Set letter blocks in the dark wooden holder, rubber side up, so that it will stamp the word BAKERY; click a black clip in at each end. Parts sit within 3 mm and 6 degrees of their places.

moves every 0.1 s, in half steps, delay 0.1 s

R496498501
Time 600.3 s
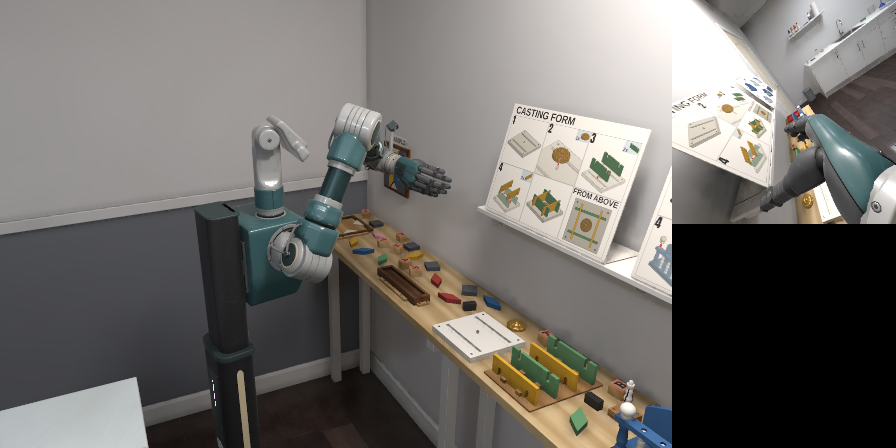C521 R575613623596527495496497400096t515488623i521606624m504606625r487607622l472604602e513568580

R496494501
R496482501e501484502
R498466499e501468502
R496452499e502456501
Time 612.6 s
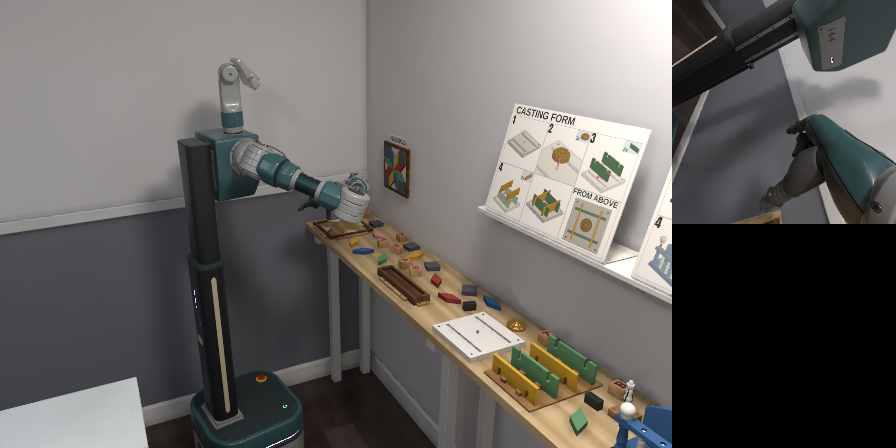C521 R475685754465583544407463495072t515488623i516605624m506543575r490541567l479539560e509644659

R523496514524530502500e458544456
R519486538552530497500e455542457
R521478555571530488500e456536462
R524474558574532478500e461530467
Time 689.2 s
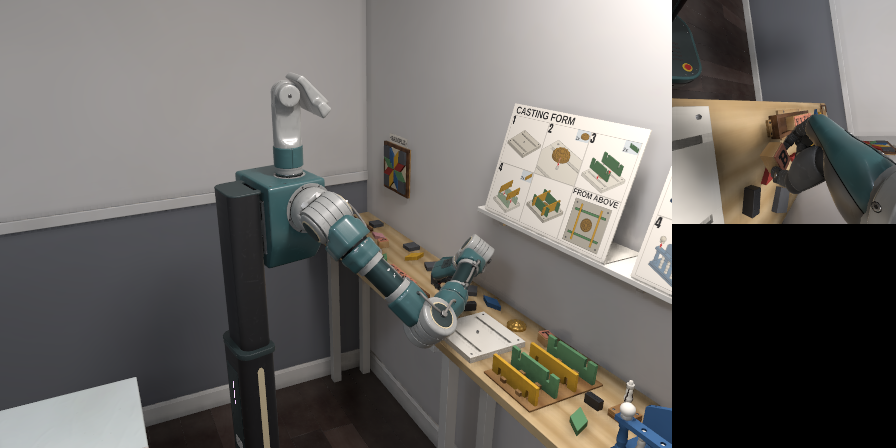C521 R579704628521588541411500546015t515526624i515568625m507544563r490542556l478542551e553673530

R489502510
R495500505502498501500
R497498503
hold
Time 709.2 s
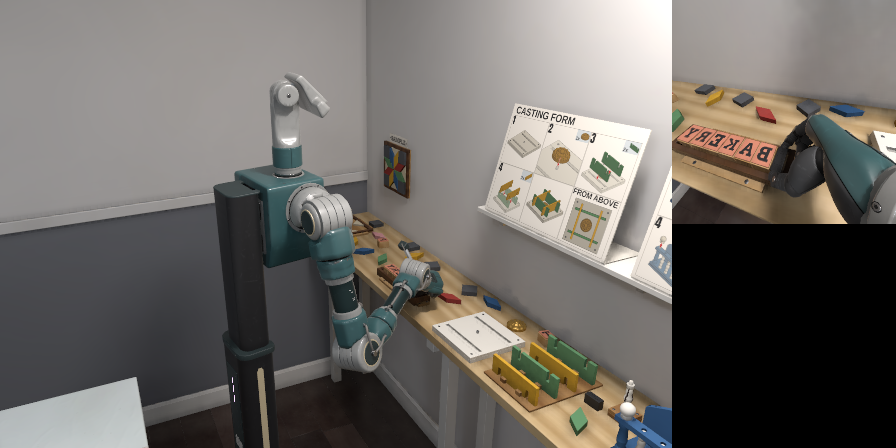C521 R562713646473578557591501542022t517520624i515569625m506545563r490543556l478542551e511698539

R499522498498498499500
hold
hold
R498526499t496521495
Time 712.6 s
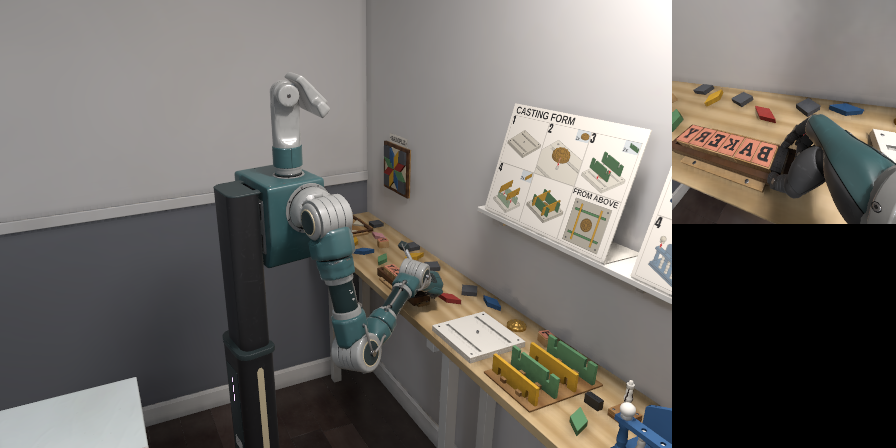C521 R562713646473578557591502541026t516517624i515571625m506545562r490543556l478542551e510698540

R498474501t499497500i500510500m500498507
R498456499t499499500i501507500m500499508r500498507l501498506
R498446499i500501500m500499507l500499504
R498452501m500500505r500500503l500500503
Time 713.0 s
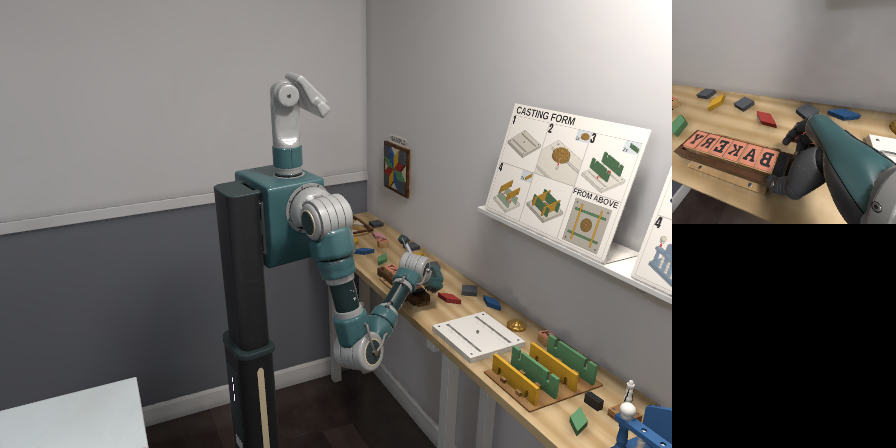C521 R562707646473577557591502541034t516513624i515581625m506544570r490541561l479540555e511698541

R496466501r500500502l500500502
R496482501m500500502r500500502
hold
Rr500500502l500500501
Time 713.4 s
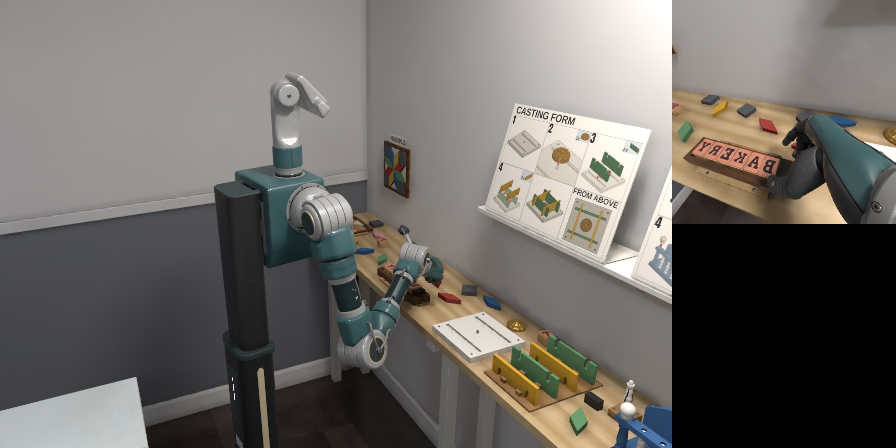C521 R562701646473578557591502541033t516513624i515580625m506543574r490541565l478540558e514697542

Rr500499501
R498500499t499503500i500497500l501499501
R504500491496500499500t499505500i500495500
R514498477495500497500i500495500
R528494456491500496500t500504500i500495500
R540494436487500494500t500504500
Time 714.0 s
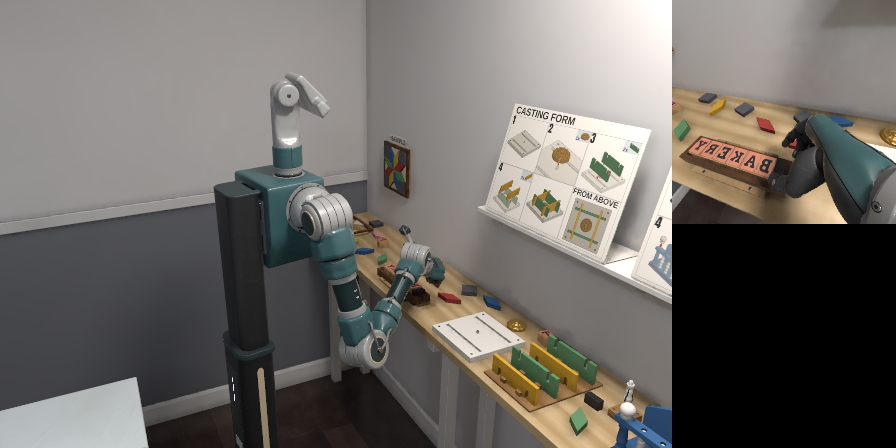C521 R563701643473579555591502541027t515517624i515575625m506543574r490540566l479539559e515697541

R553492417482500491500i500497500
R561492404478498488500t501509499i501490499m500500498r500501498l500501499
R566490398478498488500t500501500i500499500m500501500r500501500l500500501
R567492396478498490500i500502500r500500501l500500501
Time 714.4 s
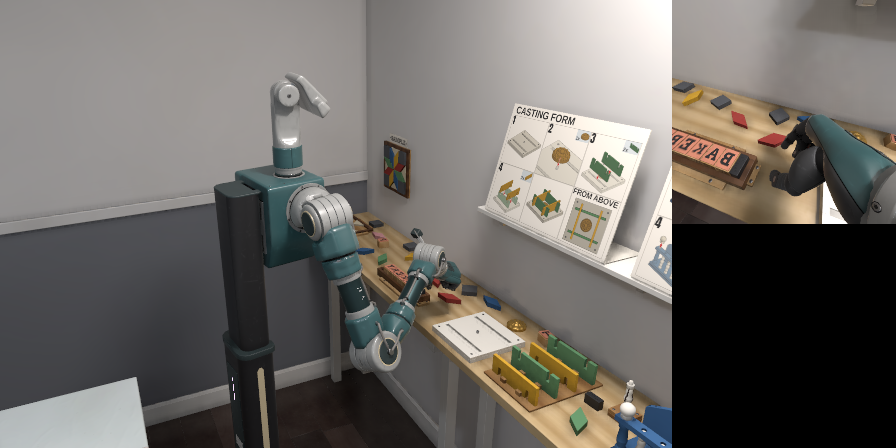C521 R574700627478586545591502541020t515522624i515571625m506543574r490540566l479539559e522692530

R567492396476500489500m500500501r500500501
R566492398476500489500i500502500
R566492398476498488500
R566492398476498488500
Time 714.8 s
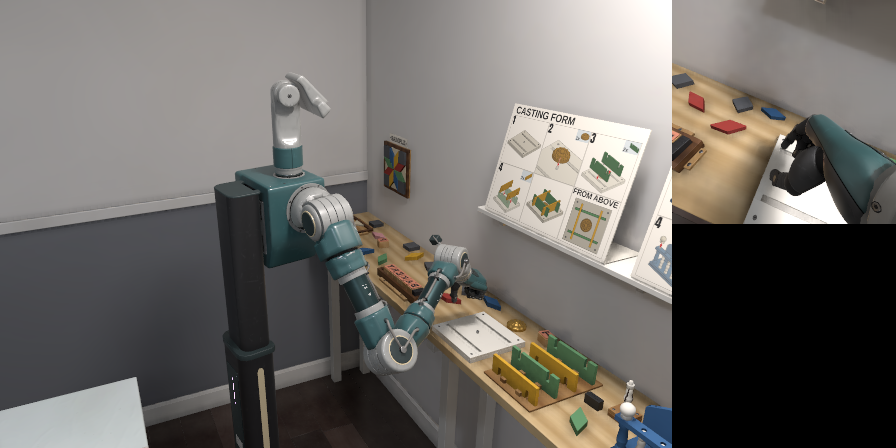C521 R589699604484594531591502542021t515521624i515572625m506544574r490540566l479539560e529683516

R567492396476500488500
R567492396478500490500
R566492398478498490500
R566492398476498488500
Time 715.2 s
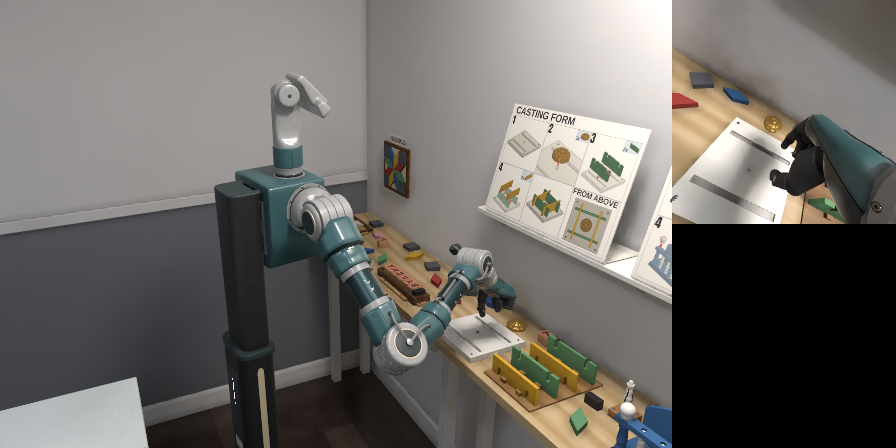C521 R604698582492599515591501542021t515521624i515572625m506543574r490540566l479539560e533673504

R566492398476500488500
R567492396476500488500
R567492396476500488500
R567494396476500488500
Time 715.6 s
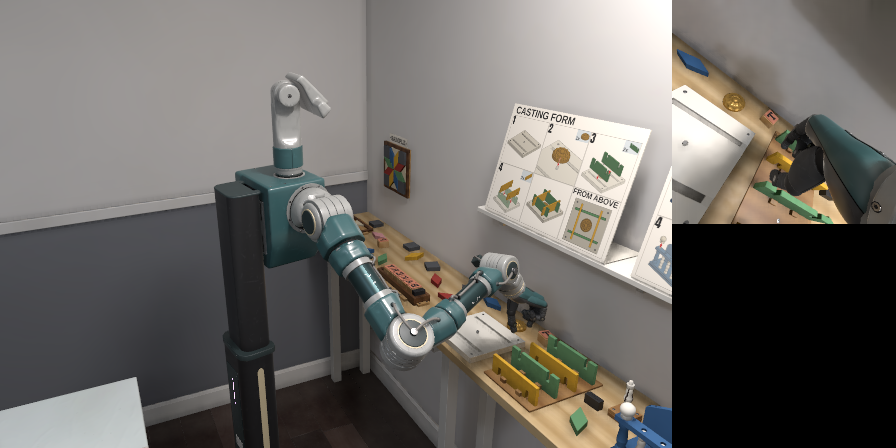C521 R619697559499600499590501543021t515521624i515572625m506543574r490540566l479539560e535663496

R566494398476500488500
R566492398476500488500
R566492398478500488500
R564498399478500488500
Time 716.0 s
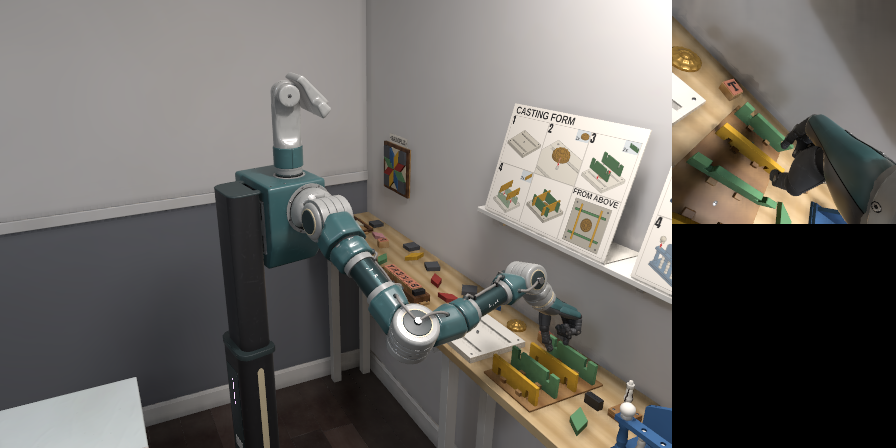C521 R634697537508598483590501543021t515521624i515572625m506543574r490540566l479539560e538656493

R551526416482500489500
R537552439486500492500
R518564470
R504554491497500497500
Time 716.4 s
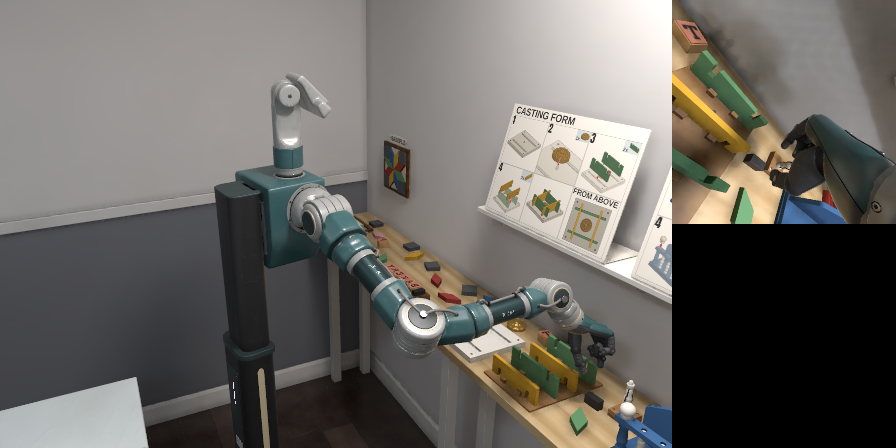C521 R645702518514595471590500544021t515521624i515572625m506543574r490540566l479539560e540654493

R496538501
R495520503
R496508501
hold
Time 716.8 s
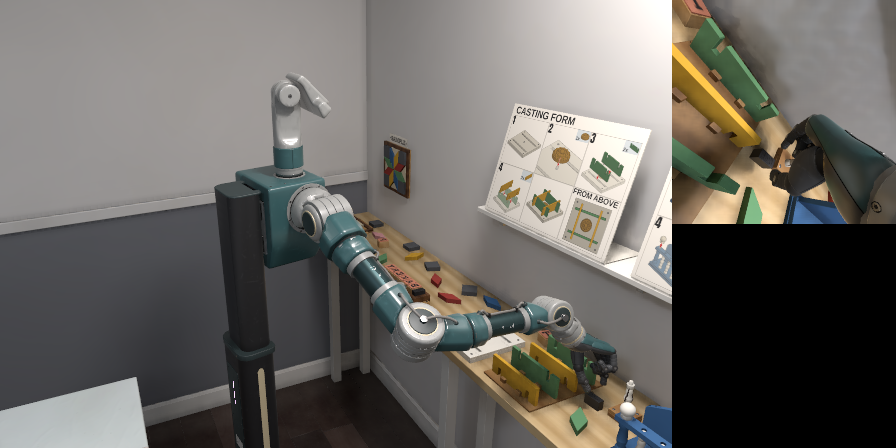C521 R646710517515594469590500544021t515521624i515572625m506543574r490540566l479539560e540657495

hold
R498498501
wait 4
R498494501
hold
hold
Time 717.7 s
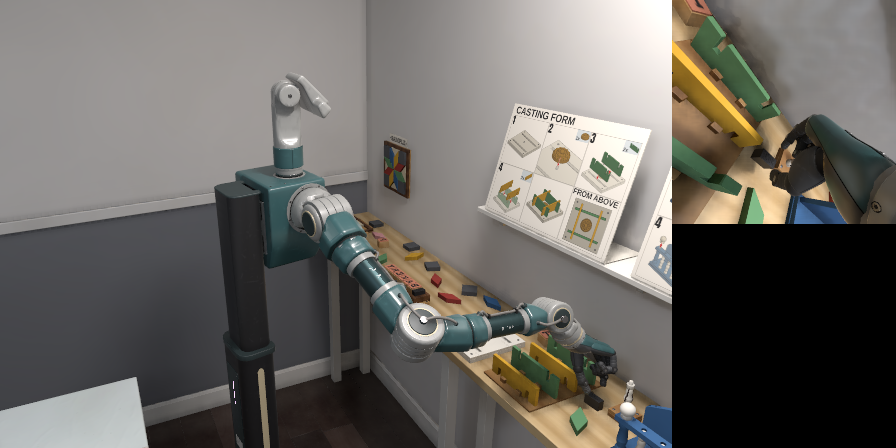C521 R646711517515594469590500544021t515521624i515572625m506543574r490540566l479539560e540657496

R496498501
hold
R498500501t500503500i500498500
R500510500499504502500t500505500i500496500
R502522499501510504500t500505500i500496500
R502530501t500505500i500496500
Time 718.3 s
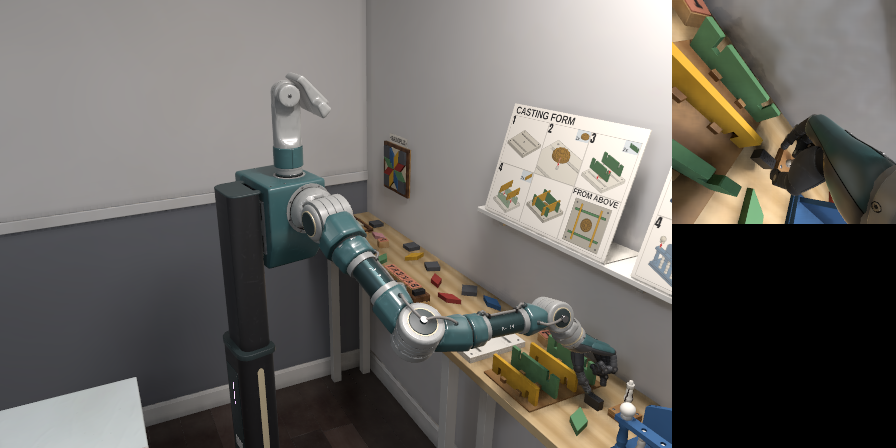C521 R647711517514594469590501543018t515524624i515571625m506543574r490540566l479539560e540658496

R498532499501504502500t500504500i500496500
R496522499500502500500t500504500i500496500
R496512501t500504500i500496500
R498504501t500504500i500496500
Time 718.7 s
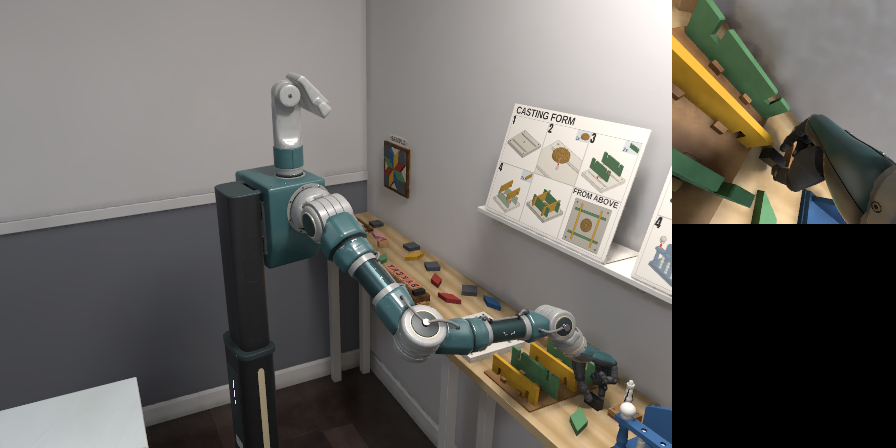C521 R647717517511595469592502539010t515529624i515566625m507543574r490540566l479539560e541661499

Rt500504500i500496500
Rt500504500i500495500
R496496501t500501500i500499500
R496484501t500504498i500495498r500500499l500500499
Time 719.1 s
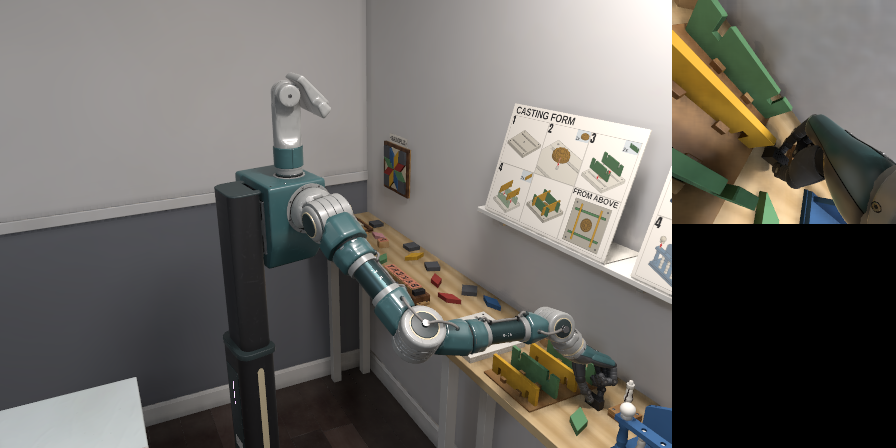C521 R647718517511594469592502539005t515532625i515562626m507543574r490540566l479539560e541661499

R496466501t501509497i502491497m500500497r500500497l500500497
R498436501t501511496i502489496l501500497
R495412503t501511497m500500497r500500497
R494388507500498500500i501490497m500500497r500500497l501501497
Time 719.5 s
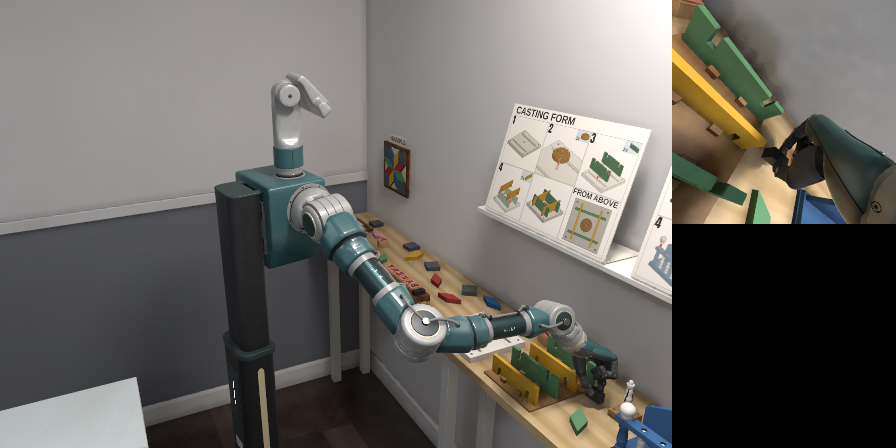C521 R647712517511594469592502539004t515533624i516561625m507544572r490540564l479539558e541659497

R487384519500494500500m500500497
R468416558500482500500m500500497r500500497
R449464598500468500500m500500497r500500497l500500498
R439500620500462500500
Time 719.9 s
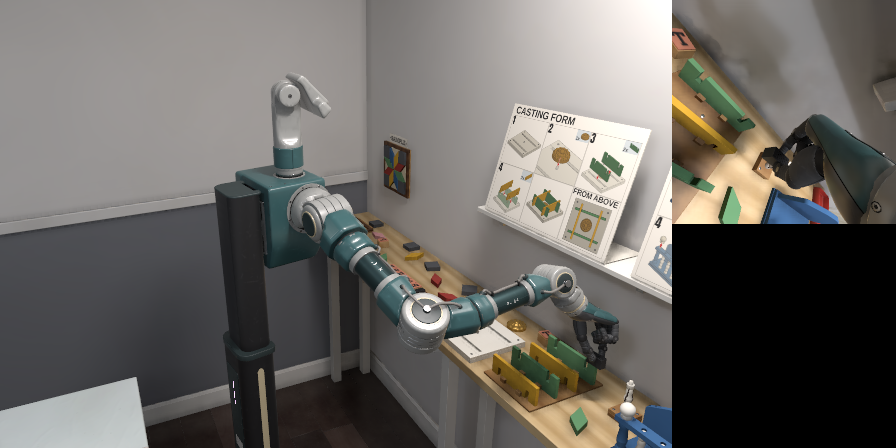C521 R645691522513594470590501544004t515533624i515561625m507544568r490540561l479540555e542650492

R438508624500460500500m500500497r500501497l500500498
R437512622500460500500
R437510622500460500500m500500497l500501498
R439512622500460500500
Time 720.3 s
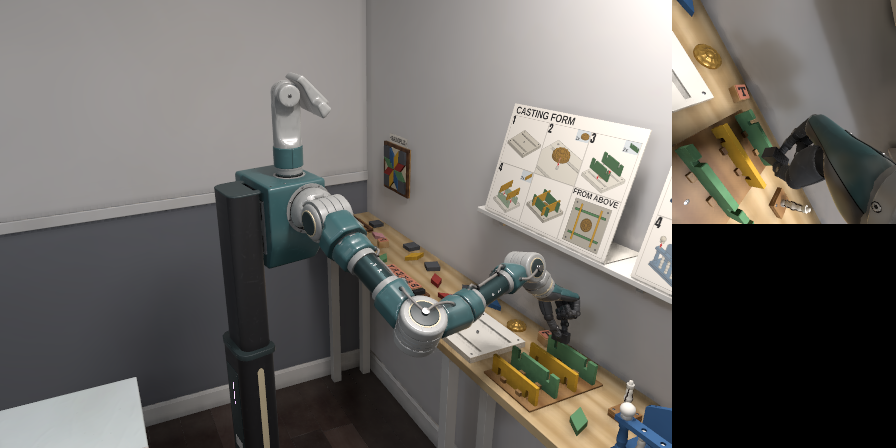C521 R633691547521594474574501567004t515533624i515561625m507544565r491541557l479540553e541652493

R439512622500458500500m500501498r499501499
R439512622500458500500
R439510622502460501500e517538546
R439510622502460501500e517542552
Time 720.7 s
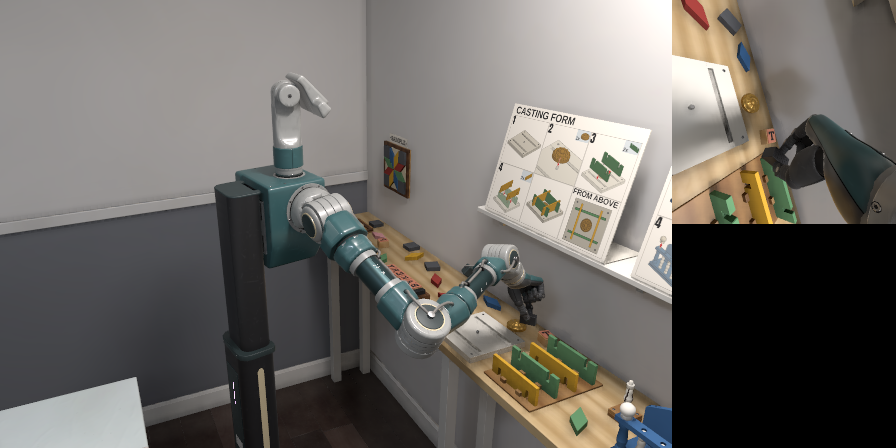C521 R621694572528594481551502586004t515533624i515561625m507545563r490542556l479541551e544657499

R439510620500460500500
R439510620500460500500
R441510621502460501500
R441510621502460501500
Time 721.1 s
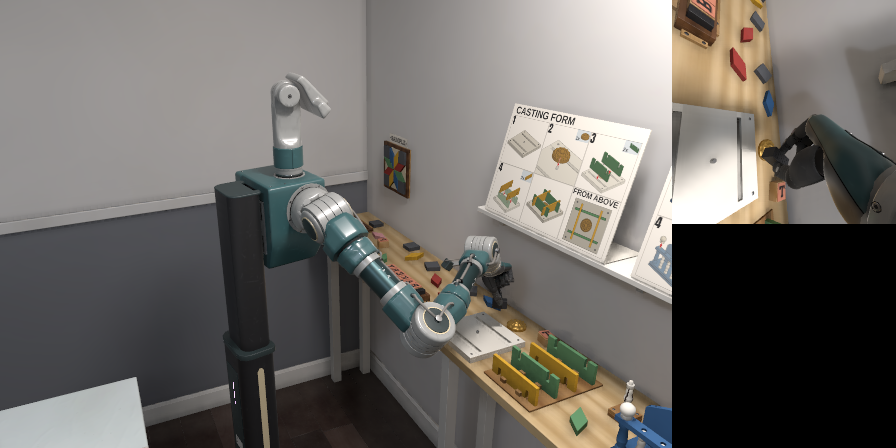C521 R609696598532594490525502597004t515533624i515561625m507545563r490542556l478541551e548665511

R441510621500462500500
R439510620500462500500
R439510620502460501500
R442510619502460499500
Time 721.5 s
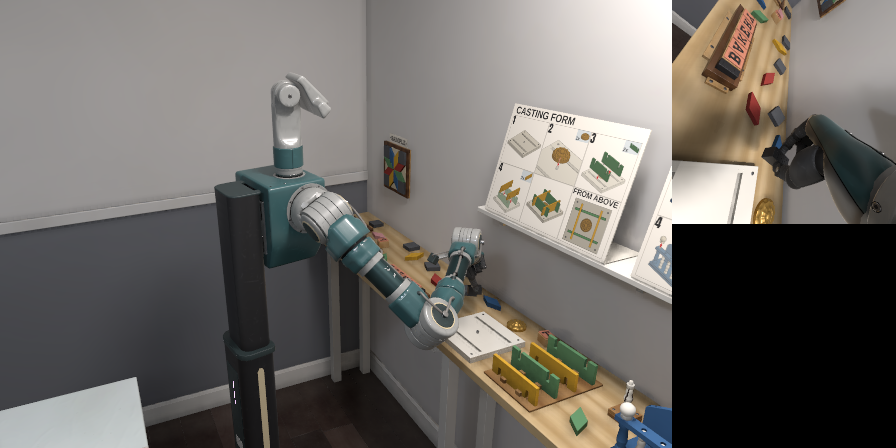C521 R597698624533594500497501600004t515533624i515561625m507545563r490542556l478541551e553671527

R442510619501460498500e509516598
R441510621500460500500
R439510622502460501500
R441510621502460501500
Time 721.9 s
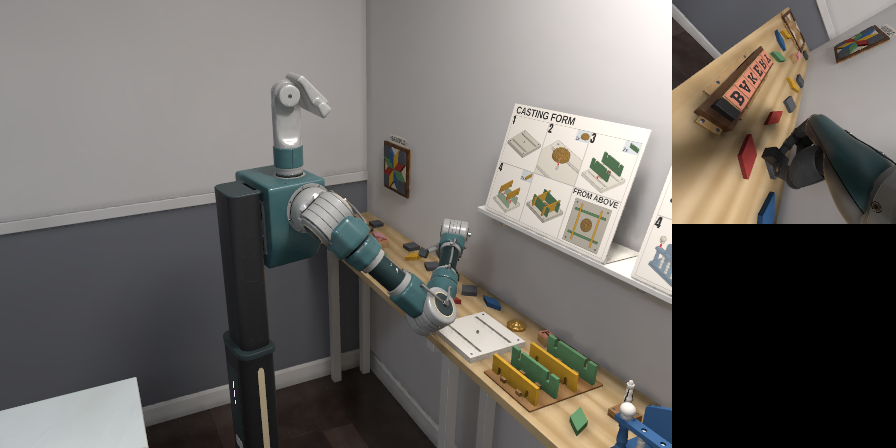C521 R585700649532594510468501595004t515534624i515561625m507545563r490542556l478541551e555674548

R442510619500460500500
R442508619500460500500
R441508621502460499500
R442510617502462499500
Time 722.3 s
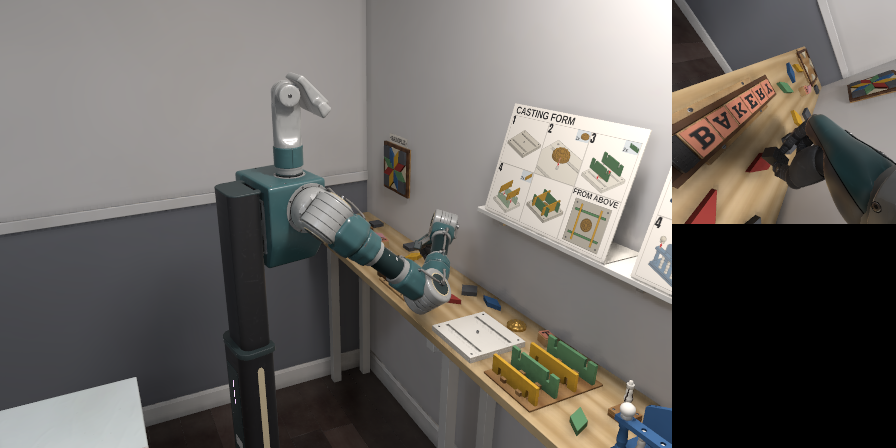C521 R574703674527594519442501581004t515534624i515561625m507545563r490542556l478541551e556672570

R446508610500464500500
R456506590500472500500
R466504566502478501500
R478504536502488499500e493474542
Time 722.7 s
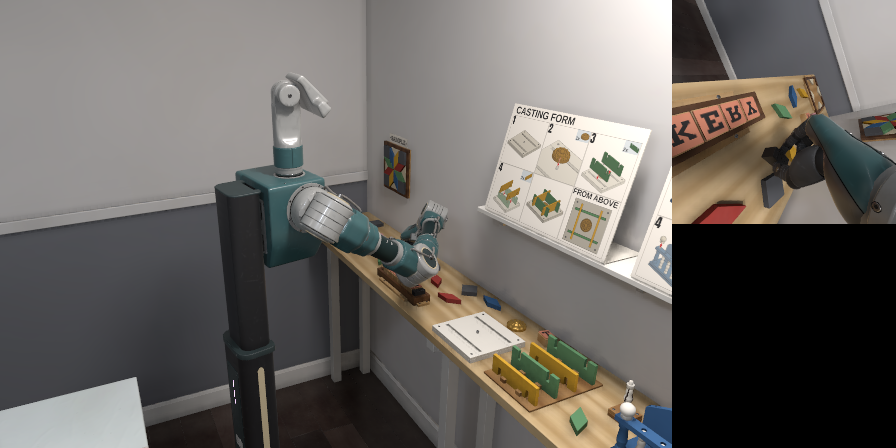C521 R563704697522594525423500564004t515534624i515561625m507545563r490542556l478541551e551664594

R489498520502494499500e503476521
R494498507500498500500e506484510
Re504488507
hold
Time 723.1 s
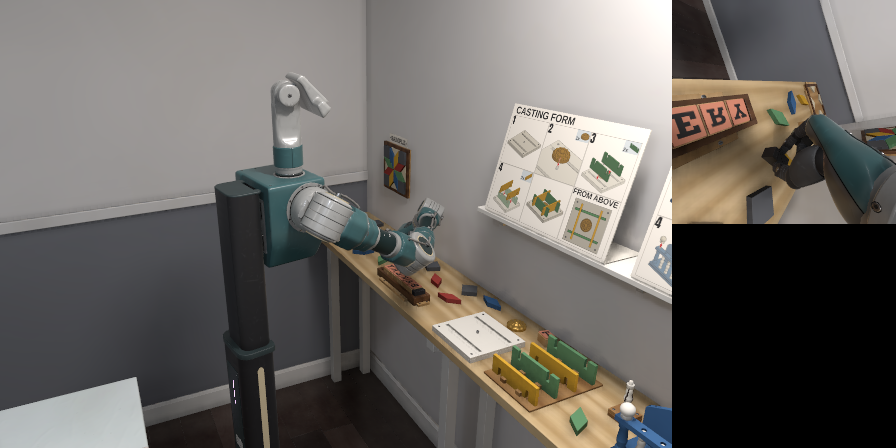C521 R560705703520594527419500559004t515534624i515561625m507545563r490542556l478541551e551660599

hold
R498500499
hold
R498500499
R496508499
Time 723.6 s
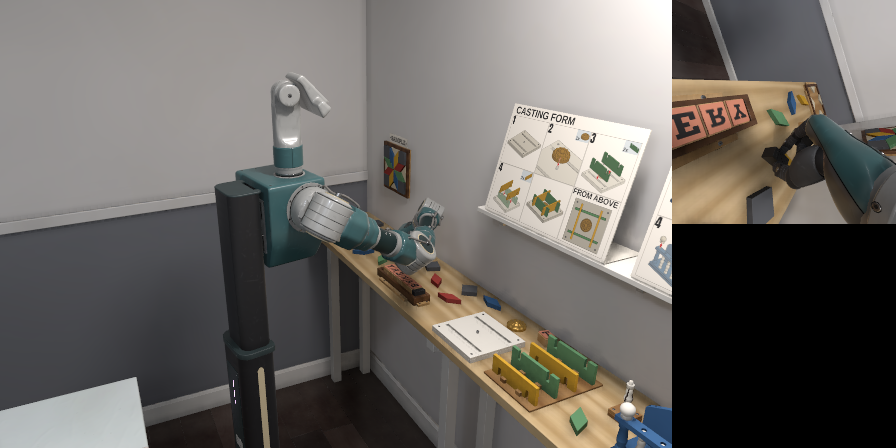C521 R560705703520594527420500559004t515534624i515561625m507545563r490542556l478541551e551659599

R497520497e502500501
R495536497e502498499
R497544495e502498499
R497540495
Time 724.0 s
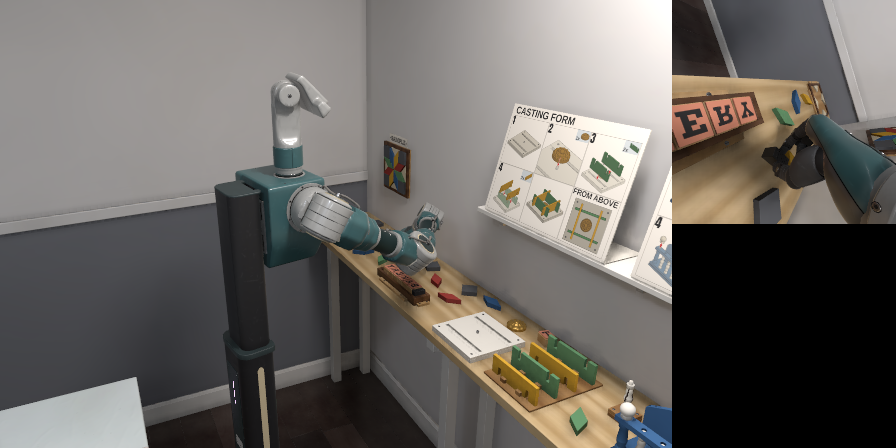C521 R560710702520594527419500559004t515534624i515561625m507545563r490542556l478541551e551660599

R497528495e499500502
R496518499e501496502
R498512499e503492505
R498506499e501492504
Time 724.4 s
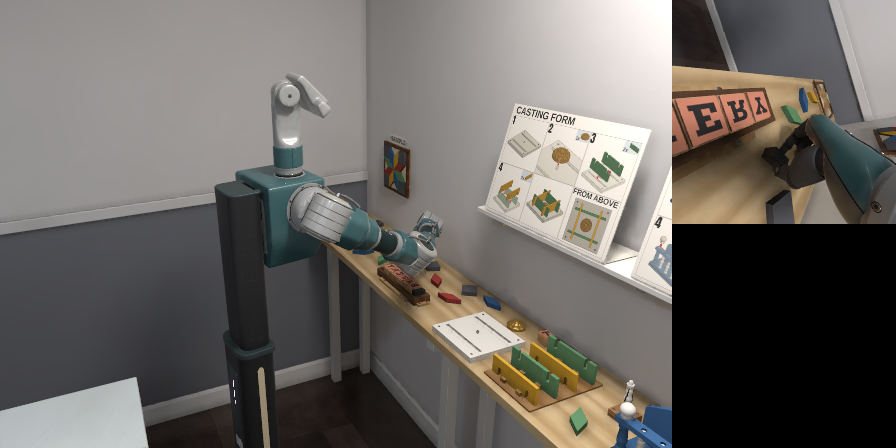C521 R560716702520594527420500559004t515534624i515561625m507545563r490542556l478541551e552660598

R496502499e501492502
hold
hold
R498498499500498500500
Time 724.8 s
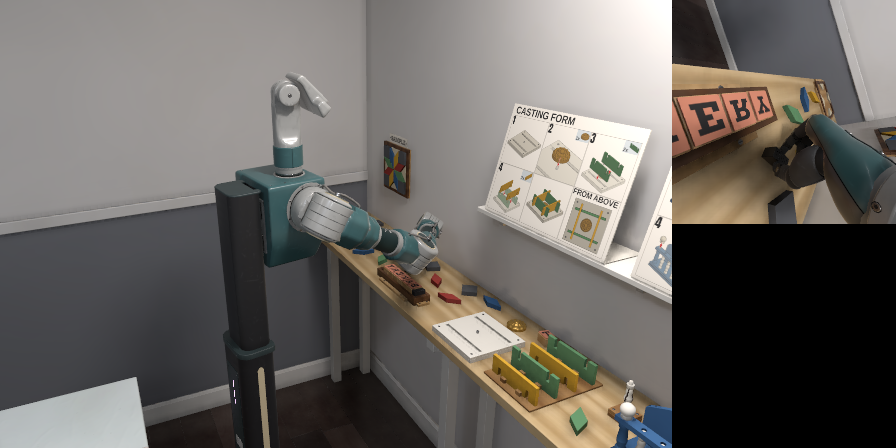C521 R560717702520594527420500559004t515534624i515561625m507545563r490542556l478541551e552658598

hold
hold
hold
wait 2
R499500498
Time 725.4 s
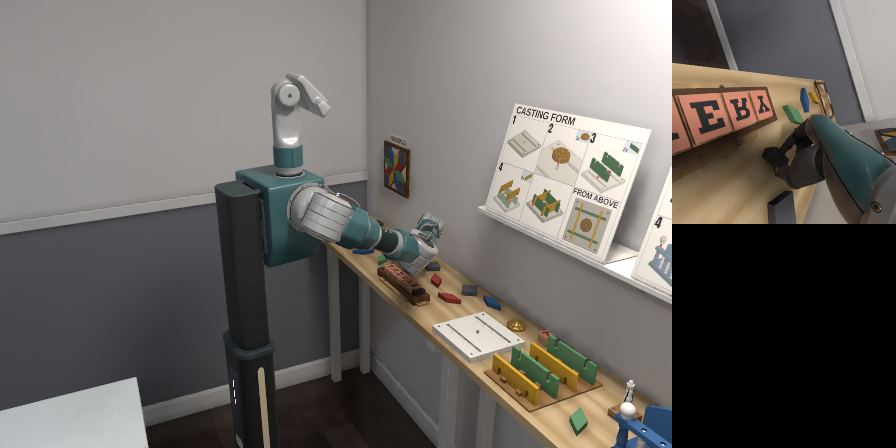C521 R560717702520594528419500559004t515534624i515561625m507545563r490542556l478541551e552658599

hold
hold
hold
Rt500505499i501495499
Rt501500500i500499500
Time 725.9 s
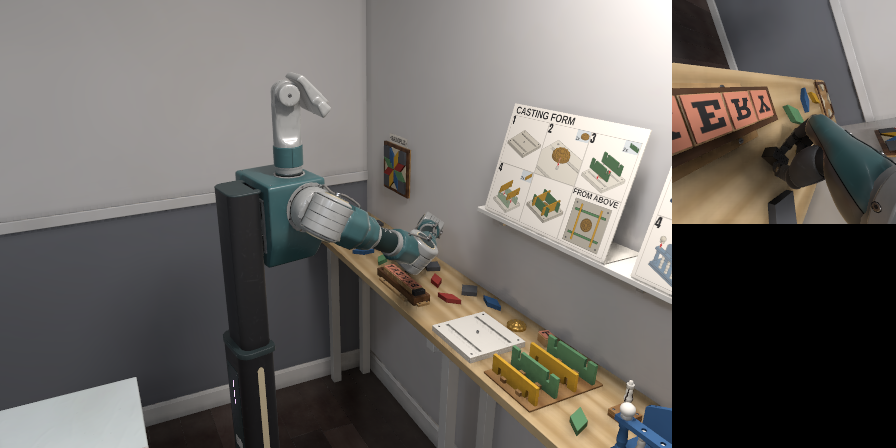C521 R560717702520594528419500559004t515533624i515561625m507545563r490542556l478541551e552658599

Rt500499500i500501500
Rt500498500i500502500
R496498499t500498500i500502500
R496494499t500497500i500503500
R498484499t500491500i500508500m500499504r500499504l500499503
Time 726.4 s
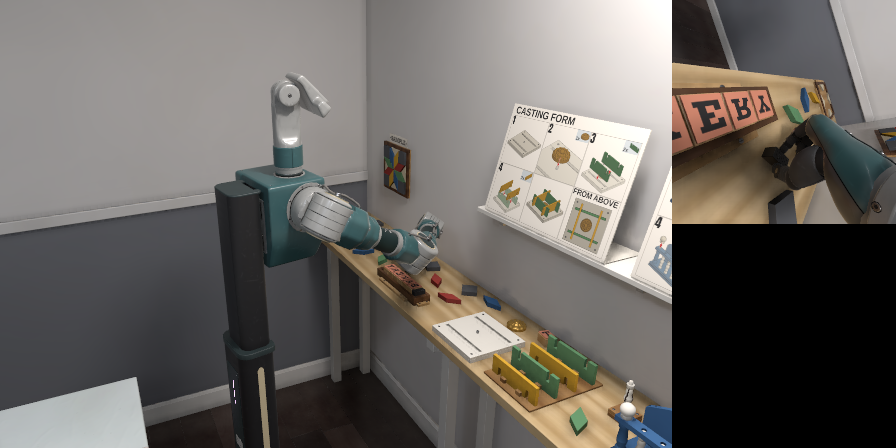C521 R560717702520594528419500559008t515531624i515563625m507545563r490542556l478541551e552658598

R498468499t500486500i500513500
R498442501500502500500t500482500i500517500m499500507r500497504l501498504
R496424501498508501500m499500506r500499505l501499505
R498434501491526510500t500492500i500508500m500500506
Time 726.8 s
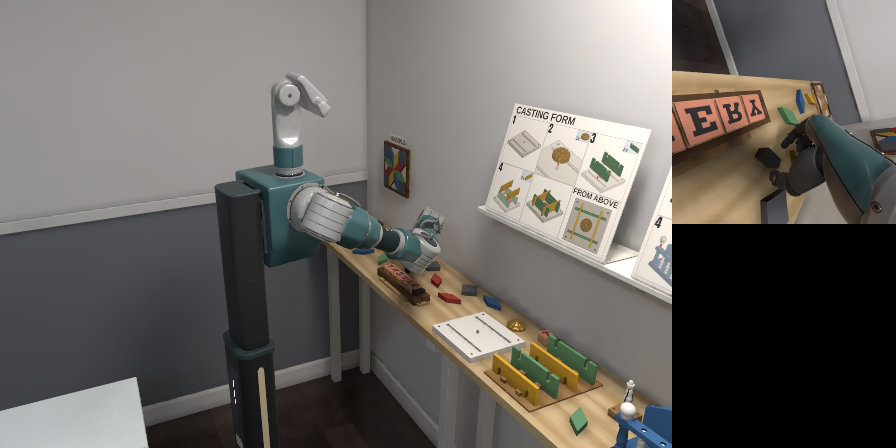C521 R560711702520594527419500559027t515518624i515576626m507544567r490540560l478540554e554657597

R499460502483544518500m500500504r500501503
R499484504479554523500m500500503r500500502l500500502
R498496506481558526500r500500502e501486513
R501502504485558527500
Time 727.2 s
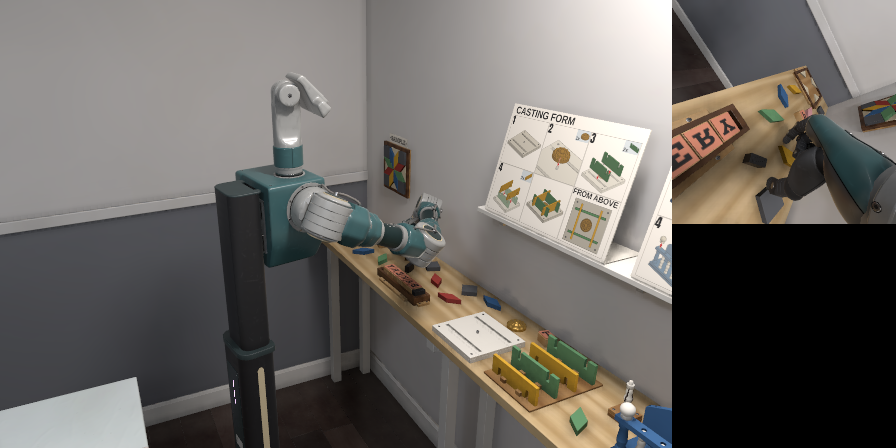C521 R560701702515598513438500578038t515510624i515584626m506544573r490540564l479539558e557652598

R503502503488558528500
R502502501492558531500
R502504499494558531500
R502504499498556532500
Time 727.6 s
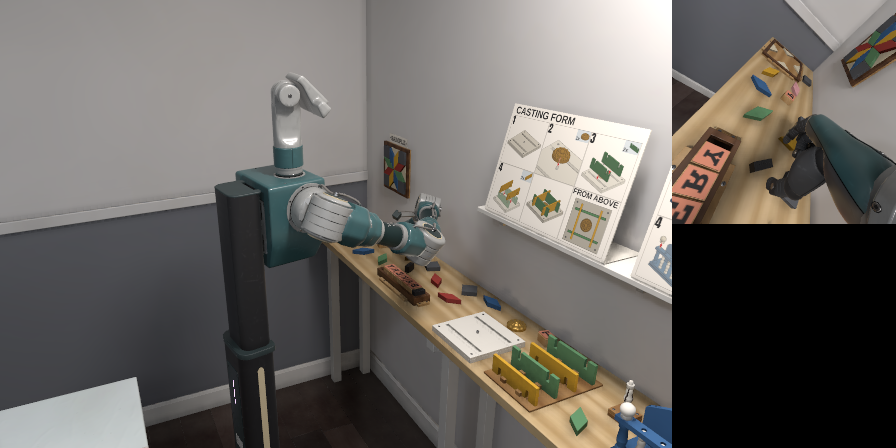C521 R561702702497600500476500597039t515510624i515584626m506544574r490540566l479539559e557652598

R502504499500556533500
R503504497504558532500
R503506495506558531500e504526468
R503506495509556529500
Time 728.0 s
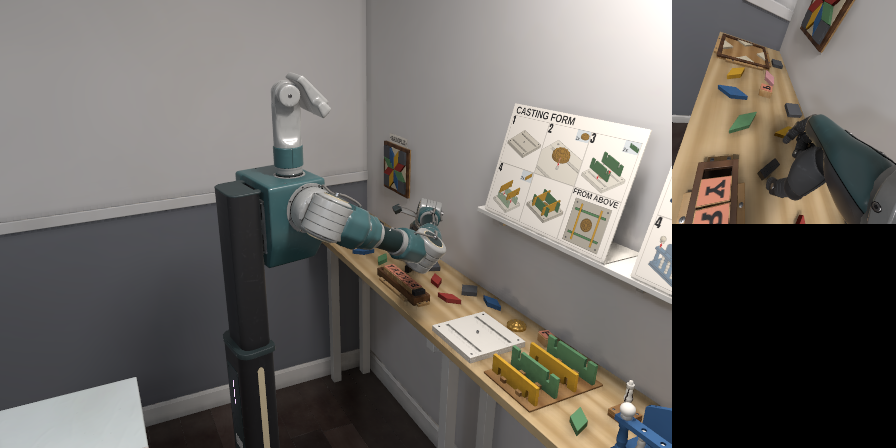C521 R561703702475597504517500599039t515510624i515584626m506544574r490540566l479539559e557657594

R502508494511552528500
R499522496511542521500
R499536498509528513500
R496532501504514507500
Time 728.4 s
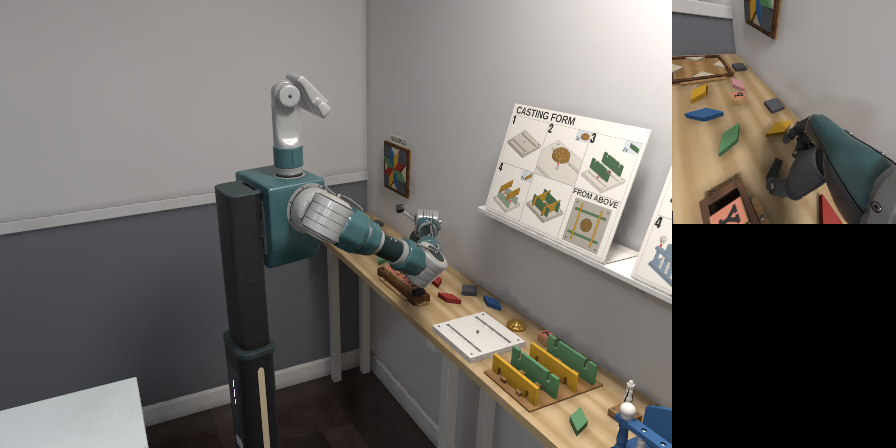C521 R561705701462590523551500586039t515510624i515584626m506544574r490540566l479539559e556664586

R496520501501506502500
R498510501
R498506499
hold
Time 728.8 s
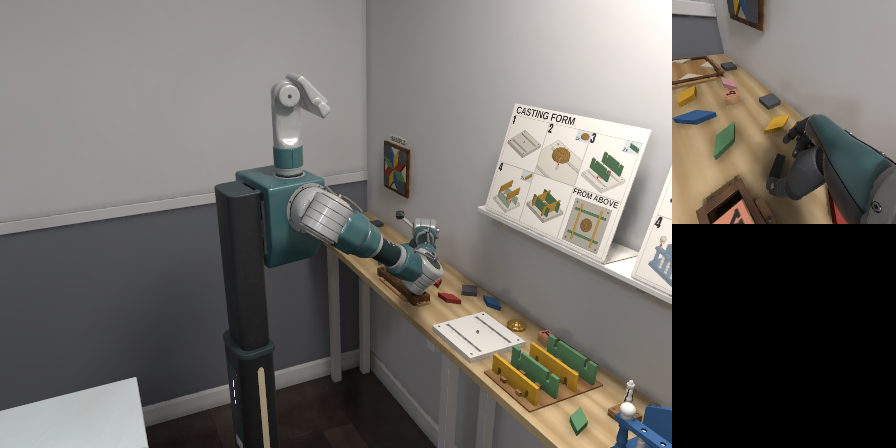C521 R561710702461588527557500582039t515510624i515584626m506544574r490540566l479539559e554667586

R496500499
hold
hold
R498508501498500501500t500503500i500498500
R495518503497502503500t500505500i500496500
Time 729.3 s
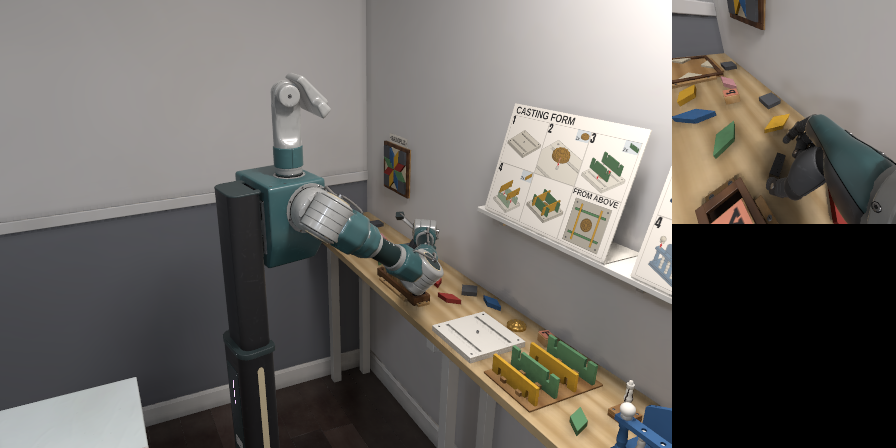C521 R561711701461588527557500582039t515510624i515584626m506544574r490540566l479539559e554667585

R495526503i500495500
R498526501t500504500i500495500
R498520499t500503500i500495500
R496512499t500503500i500495500
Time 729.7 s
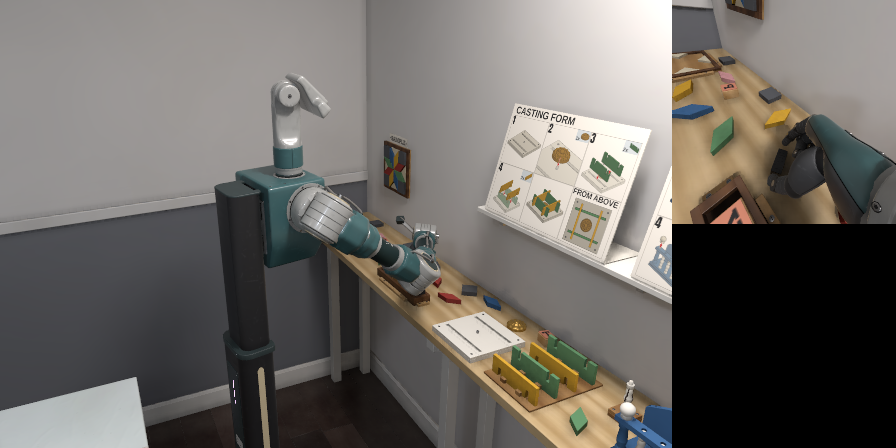C521 R561716702460588526558502582031t515515624i515578626m506544574r490540566l479539559e552668587

Rt500504500i500495500
Rt500504500i500495500
Rt500504500i500495500
Rt500504500i500495500
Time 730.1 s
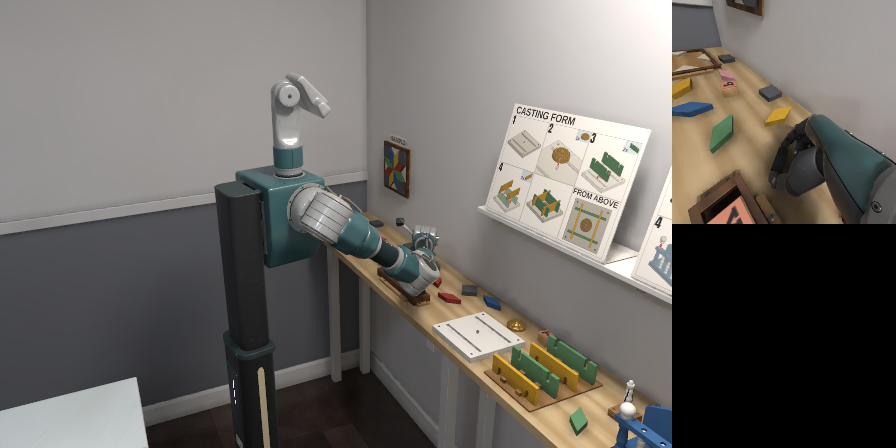C521 R561717702460588526558502582024t515519624i516573626m506544574r490540566l479539559e552669587

R498492499t500501500i500498500
R498484499t500505499i500494499m500500499r500500499l500500499
R498480499t501510498i501490497m500500497r500500497l501500497
R498484501t501512498i501488497
R498492499t500513498i501488497m500500497r500500497
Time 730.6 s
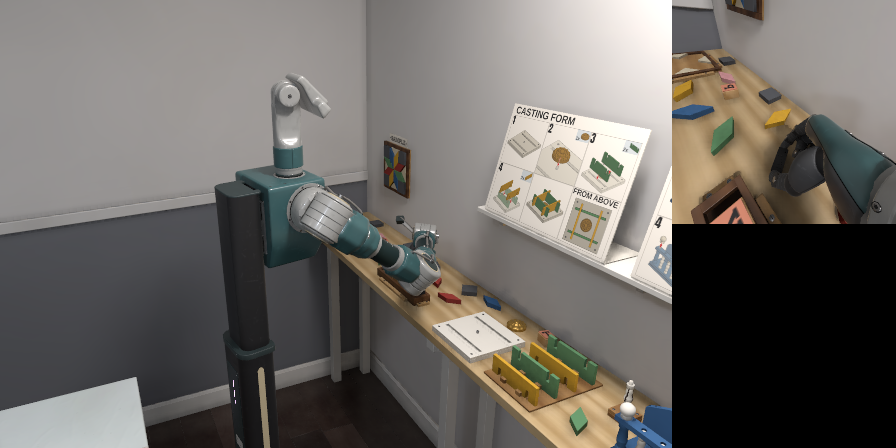C521 R561714702460588526558502582022t515520624i515571626m506544573r490540565l479539559e553668586

Rm500500497r500500497l501501497
R496498499m500500497
Rt501512498m500500497r500500497
Rm500500497r500501497l500500498
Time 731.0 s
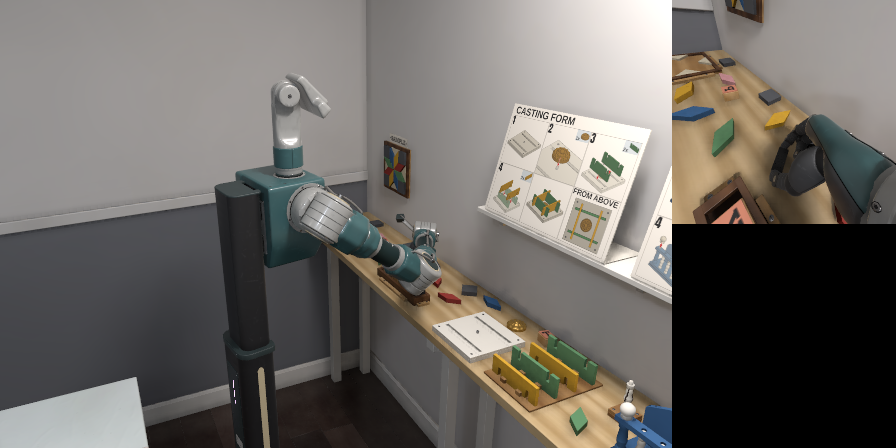C521 R561713702460588526558502582021t515520624i515570625m506544569r490540561l479540555e553668586

R498488499
R496472499500502500500m500500497r500501497l500500498
R485450496502510499500e511492489
R468442489503518497500m500500497r500501498l500501499
